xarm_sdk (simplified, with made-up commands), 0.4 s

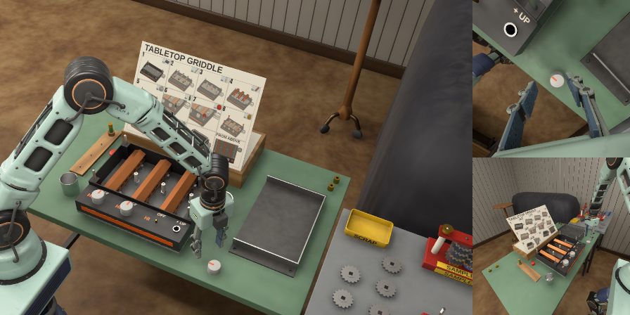R 312 -379 97, -1 1 -100, 82 -58 -1, 58. Base. Camera -466 -659 1241, 69 20 -70, 35 -93 8
arm.set_servo_cartesian([311.5, -379.1, 96.7, -179.2, -0.1, 54.7])
arm.set_gripper_position(358)
base.move(0.0, 0.0, 0.0)

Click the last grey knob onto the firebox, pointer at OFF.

arm.set_servo_cartesian([308.6, -403.8, 78.9, -179.9, 0.3, 57.0])
base.move(0.0, 0.1, 0.0)
